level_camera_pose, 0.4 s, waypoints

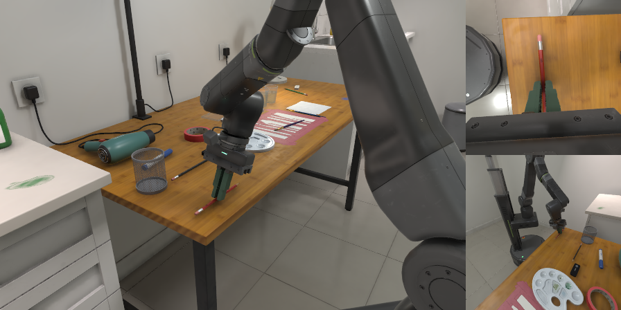R -38 433 712, -27 95 -18, -81 -12 57, 6. Camera 457, 0 42 91, 100 1 0
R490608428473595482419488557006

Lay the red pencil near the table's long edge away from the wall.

R490611428473595482419488557004
